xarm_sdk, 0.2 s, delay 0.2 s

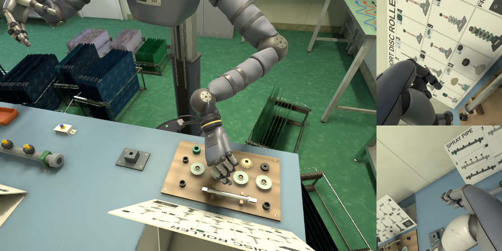R 510 -100 436, -1 90 -44, 93 -15 -33, 96, tips 15 -12 123, 21 106 124, 4 106 125, -13 107 122, -28 104 102. L 509 529 121, -2 61 -79, -94 -28 -19, 26, tips 15 -18 124, 15 -75 125, 6 -43 74, -10 -40 66, -21 -39 60. Base. Camera 840 617 676, -57 -38 -73, -51 86 -4
right.set_servo_cartesian([510.2, -100.0, 435.8, -143.3, -56.9, 48.8])
right.set_gripper_position(850)
right.move_thumb(14.9, -12.1, 123.1)
right.move_index(21.1, 105.7, 124.2)
right.move_middle(3.9, 106.3, 125.3)
right.move_ring(-12.6, 106.7, 121.6)
right.move_little(-28.2, 104.4, 102.2)
left.set_servo_cartesian([508.6, 529.1, 121.3, -166.5, 35.6, -65.3])
left.set_gripper_position(231)
left.move_thumb(14.7, -18.1, 124.1)
left.move_index(14.9, -74.9, 125.3)
left.move_middle(5.9, -43.4, 74.2)
left.move_ring(-9.8, -40.0, 66.2)
left.move_little(-21.5, -39.2, 59.5)
base.move(0.0, 0.0, 0.0)

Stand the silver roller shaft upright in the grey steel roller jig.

right.set_servo_cartesian([510.2, -99.8, 435.9, -143.3, -57.0, 48.9])
right.move_thumb(14.9, -12.0, 123.1)
left.set_servo_cartesian([509.3, 529.6, 102.1, -166.9, 40.2, -67.4])
left.set_gripper_position(232)
left.move_thumb(14.8, -18.1, 124.2)
left.move_index(15.4, -74.8, 125.3)
left.move_middle(5.9, -43.5, 74.6)
left.move_ring(-9.9, -39.9, 66.4)
left.move_little(-21.3, -39.1, 59.8)
base.move(-0.1, 0.0, 0.0)
